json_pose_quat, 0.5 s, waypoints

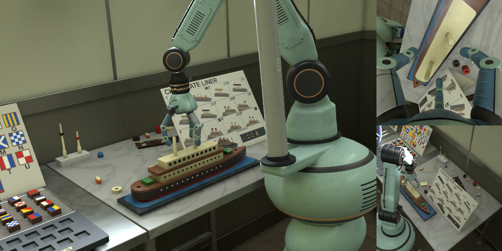R 265 237 972, -7 0 -100, 100 1 -7, 92, tips 0 -54 146, 47 27 147, -47 27 146. Base. Camera -776 1048 1430, 75 -59 -30, -63 -77 -6
{"arm": {"position": [0.265, 0.237, 0.972], "rotation": [0.026, -0.704, -0.709, 0.026], "gripper": 0.092, "thumb": [0.000, -0.054, 0.146], "index": [0.047, 0.027, 0.147], "middle": [-0.047, 0.027, 0.146]}, "base": [0.000, 0.000, 0.000]}

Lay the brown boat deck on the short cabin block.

{"arm": {"position": [0.356, 0.242, 1.045], "rotation": [0.020, -0.722, -0.691, 0.023], "middle": [-0.046, 0.027, 0.146]}}
